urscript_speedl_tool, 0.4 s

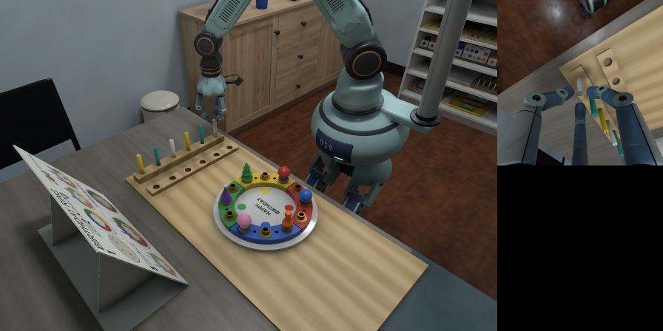R -119 628 1045, 0 100 0, -29 0 -96, 23, tips 0 -19 147, 17 10 146, -16 10 146. Base. Camera 744, 0 63 78, 100 0 0

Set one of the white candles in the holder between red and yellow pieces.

speedl(in_tool([0.002, -0.001, 0.091, 0.00, 0.00, 0.00]), a=5)
rq_move(229)
set_thumb([0.000, 0.009, -0.001])
set_index([-0.008, -0.006, -0.001])
set_middle([0.009, -0.006, -0.003])
set_base([0.000, 0.000, 0.000])
